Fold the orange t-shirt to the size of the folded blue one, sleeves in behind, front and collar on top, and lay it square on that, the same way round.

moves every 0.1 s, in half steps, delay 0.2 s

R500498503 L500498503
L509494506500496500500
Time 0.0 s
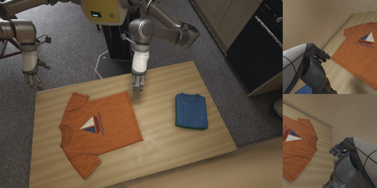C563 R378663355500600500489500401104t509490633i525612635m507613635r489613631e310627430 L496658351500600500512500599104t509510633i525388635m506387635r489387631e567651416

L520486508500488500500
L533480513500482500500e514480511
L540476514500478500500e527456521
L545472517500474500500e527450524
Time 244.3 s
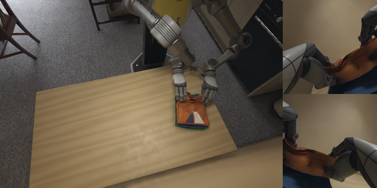C563 R562700341509566425484427434005t518546632i525566635m507568636r489561631e527611379 L592700338475566429499573568005t516464635i527444636m506442638r489449632e672690446

Rt501513495 Lt503476492
Rt501513495 Lt503476492
R496498501t501512495 Lt503476492
Rt501512495 L497496500t503476491
Rt501513495 Lt503476491
Rt501513495 Lt503476492
Rt501512495 Lt503476492
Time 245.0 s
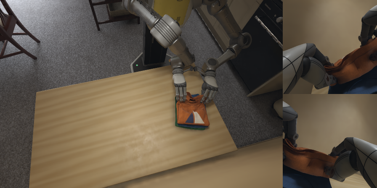C563 R562700341509566425484427434005t518546632i525566635m507568636r489561631e527611379 L592700338475566429499573568005t516464635i527444636m506442638r489449632e672690446

Rt501512495 Lt503476492
Rt500507497i499493498m500496498r500503501 Lt502482494i496509497m500507496r500495500
R497498500503498500500t498491501i500504500m500505499r500511501 L499498501501500499500t499498498i499493500m500492498r499483501
R499498501506498500500t496477502i500514500m500513499r500519500 L499498501504502499500t498513499i499481500m500481498r500472500
R497496503508498500500t496475502i500516500m500514500 L497496503507502499500t497518499i500476499m500478498r500479500
R499496504511498500500t497481501i500512500r500511500 L499496504511502497500t497518500i498479498m500483499r500491499
R499496504513498499500t499492500 L499496504514502497500t499508500i499490498m500492499r500493499
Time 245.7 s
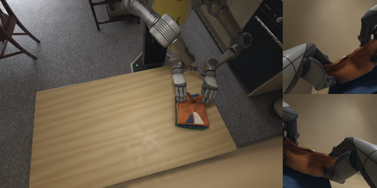C563 R562700341509567427485428432020t516536633i525571635m507574635r489572632e526610378 L592700338475567430500572569016t516466634i526435637m507433636r488432632e672689445

R497496506513498499500t500498500i500501500 L497494506514502497500t500501500i500498499m500498500
R499496507516498499500 L499496507517502497500
R499496507518498498500t500501500 L499494507517504497500r500499500e515452479
R499494507518496498500 L500494508517504497500
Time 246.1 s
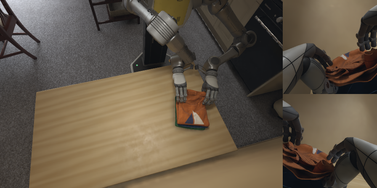C563 R562700342511574433486435426048t513518634i525583635m507583635r489583632e522606378 L592700339476574437502565576049t513482634i525416635m507417635r489418631e675683442

R497494508518496498500 L500494508518504496500
R499494510518496498500 L499494510518502496500
R499496510518496501500 L497494511518502496500
R499496510517496500500 L500494511517504497500
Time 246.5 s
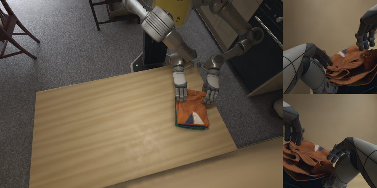C563 R562700344513582444487446417048t513519634i525583635m507583635r489583632e516601377 L592700341476582448505554584048t513481634i525417635m507417635r489417631e678673438

R499494510518498498500 L499494510517504497500
R500494508518498498500 L500494508518502496500
R499494507516496499500 L499494507516502496500
R499494507511496500500 L499494507511502497500
